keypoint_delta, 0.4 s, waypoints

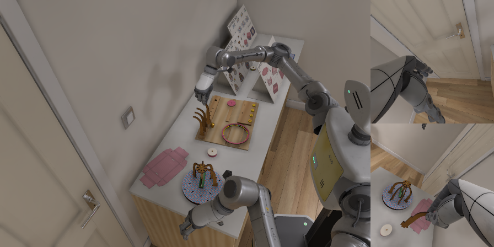R 30 916 1006, -6 100 1, -59 -2 -81, 0, tips 17 42 134, 18 56 135, 7 48 68, -11 47 60. L -7 895 378, 0 100 0, 98 0 22, 104, tips 9 10 133, 25 -112 135, 6 -113 135, -11 -113 131. Base. Camera 1310, -5 73 69, 100 7 0

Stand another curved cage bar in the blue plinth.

R504503351499501503489499499t503525488i505474486m500500501r500499500 L500500500500500500500500500 B500500500
